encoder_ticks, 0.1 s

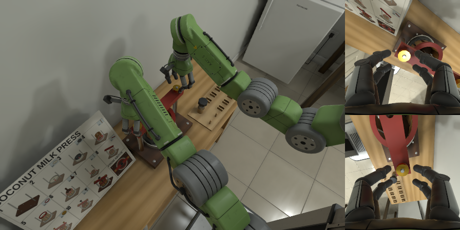R joints -1 20 63 34 112 158 123, 603 -184 268, 0 0 -100, 98 -18 0, 47, tips 19 -31 147, 18 31 146, -18 31 147, -18 -32 147. L joints -15 25 70 15 125 142 -102, 600 60 272, 0 -1 -100, 47 -88 1, 50, tips 19 33 146, 18 -33 146, -18 -34 146, -18 33 146. Torso joints 733. Base. Camera 293 300 928, 30 -45 -84, -78 -62 5
2031,2277,2764,2431,3320,3840,3453,47,19,-31,147,18,31,146,-18,31,147,-18,-32,147,1882,2328,2844,2222,3474,3660,882,50,19,33,146,18,-33,146,-18,-34,146,-18,33,146,733,0,0,2048

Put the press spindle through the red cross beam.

2063,2231,2854,2387,3318,3844,3328,46,19,-31,147,18,32,146,-18,31,147,-18,-31,147,1921,2337,2881,2196,3449,3731,919,50,19,33,146,18,-33,147,-18,-34,147,-18,33,146,733,0,0,2048
